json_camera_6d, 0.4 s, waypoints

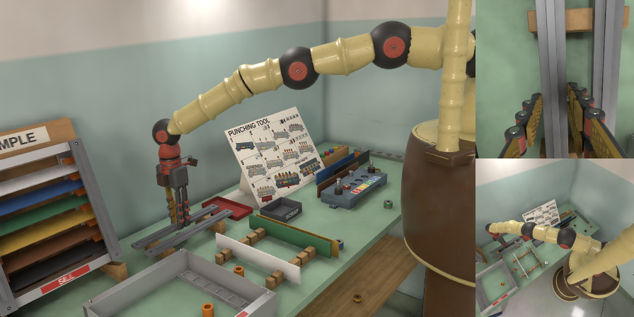R -183 188 1324, 8 94 32, 73 16 -66, 32. Base. Camera 1483, -7 -94 -33
{"arm": {"position": [-0.183, 0.188, 1.324], "rotation": [0.681, -0.285, 0.675, 0.729, 0.165, -0.665], "gripper": 0.032}, "base": [0.000, 0.000, 0.000]}

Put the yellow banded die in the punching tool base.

{"arm": {"position": [-0.183, 0.184, 1.323], "rotation": [0.680, -0.283, 0.676, 0.729, 0.166, -0.664], "gripper": 0.000}, "base": [0.000, 0.000, 0.000]}
